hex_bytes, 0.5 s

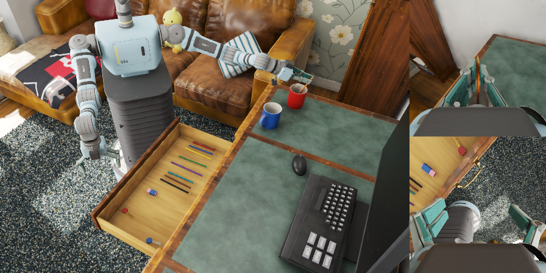R -405 983 788, 0 100 0, -96 0 -28, 120. L 455 856 1183, 92 39 -3, -3 0 -100, 6. Camera 1139, 0 72 70, 100 0 0

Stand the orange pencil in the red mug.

8008008008008008000007FD803804800800800CB8
